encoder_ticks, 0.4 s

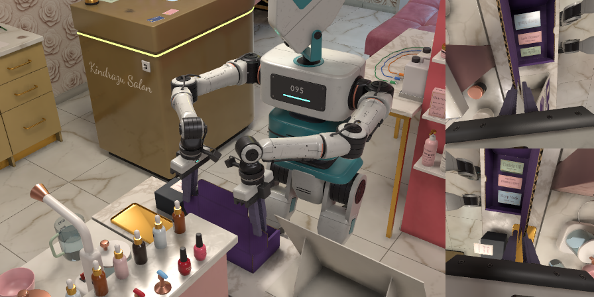R joints 94 17 -87 63 -93 101 -41, 572 -149 193, -1 -14 -99, 100 -8 0, 14. L joints 92 10 -82 53 -100 102 -52, 592 120 192, 1 14 -99, -100 8 0, 15. Torso joints 374. Base. Camera 1632 739 1233, -69 -49 -53, -56 83 -4
3119,2242,1053,2759,986,3199,1584,14,3092,2157,1111,2649,912,3212,1452,15,374,0,0,2048

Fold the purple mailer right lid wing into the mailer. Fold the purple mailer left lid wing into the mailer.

3110,2244,1049,2764,982,3189,1587,14,3082,2159,1108,2652,908,3203,1454,15,374,0,0,2048
